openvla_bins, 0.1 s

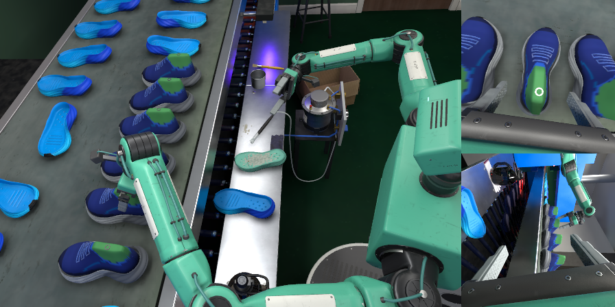R 161 -187 1228, -54 74 -40, -3 -48 -87, 110. L -271 96 919, -34 51 79, 19 -79 58, 105. Base. Camera 1920, -11 -61 -78

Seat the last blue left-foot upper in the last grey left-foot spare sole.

128 128 128 128 128 128 255 147 126 120 128 128 128 254 128 128 128
